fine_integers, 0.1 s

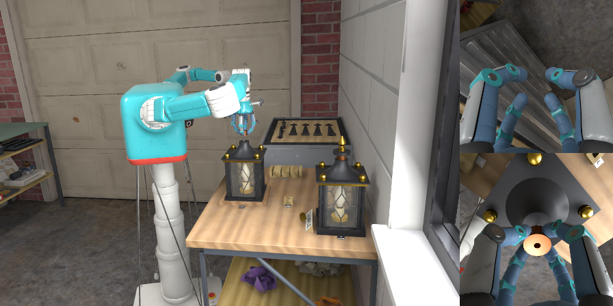R 361 -223 286, 0 0 -100, -36 -93 0, 22, tips 0 -17 123, 18 0 124, 0 19 123, -17 0 123. L 340 370 236, 0 1 -100, -98 17 0, 33, tips 0 23 123, 23 0 123, 0 -23 123, -23 0 123. Base. Camera 170 -1642 645, 9 95 -30, 99 -11 -6
36105,-22286,28553,-30843,5775,34,2217,0,-1669,12268,1806,0,12356,0,1887,12291,-1745,0,12322,33965,36964,23558,-20165,24013,166,3287,0,2307,12331,2265,0,12275,0,-2320,12298,-2335,0,12285,0,0,0

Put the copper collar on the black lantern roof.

36115,-22356,27026,-30843,5776,53,753,0,-371,11632,-325,0,11211,0,55,11342,250,0,11227,33992,36955,23547,-20165,24015,170,3295,0,2307,12335,2344,0,12251,0,-2337,12289,-2384,0,12255,-8,-2,-1
